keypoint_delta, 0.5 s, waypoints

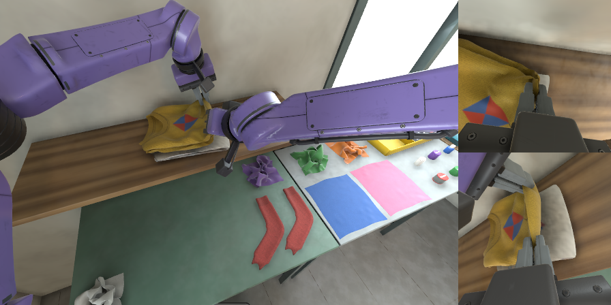R -40 326 381, -44 61 66, 89 41 21, 7. L -75 325 506, 11 94 31, 94 -21 28, 8. Base. Head 0 48. Camera 758, 0 74 67, 100 0 0

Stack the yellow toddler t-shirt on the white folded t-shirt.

R519522500504501502496498500 L530520503475506494482500497 B500500500
